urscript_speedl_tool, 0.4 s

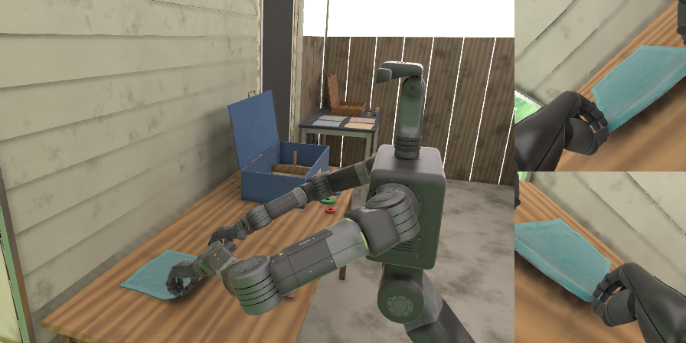R -136 741 1276, -23 97 8, -92 -24 30, 2, tips 16 41 122, 21 58 125, 4 58 124, -13 54 122, -28 56 109. L -225 741 1072, -21 97 12, 84 24 -49, 1, tips 16 -42 122, 21 -58 125, 4 -58 125, -13 -55 121, -28 -57 109. Base. Camera 1572, 0 31 95, 100 -1 0

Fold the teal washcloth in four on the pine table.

speedl(in_tool([0.004, -0.063, -0.083, 0.06, 0.02, -0.05]), a=5) # right
rq_move(254) # right
set_thumb([0.000, 0.000, 0.000]) # right
set_index([0.000, 0.000, 0.000]) # right
set_middle([0.000, 0.000, 0.000]) # right
set_ring([0.000, 0.000, 0.000]) # right
set_little([0.000, 0.000, 0.000]) # right
speedl(in_tool([0.015, 0.074, -0.087, -0.08, -0.01, -0.06]), a=5) # left
rq_move(255) # left
set_thumb([0.000, 0.000, 0.000]) # left
set_index([0.000, 0.000, 0.000]) # left
set_middle([0.000, 0.000, 0.000]) # left
set_ring([0.000, 0.000, 0.000]) # left
set_little([0.000, 0.002, 0.000]) # left
set_base([0.000, 0.000, 0.000])
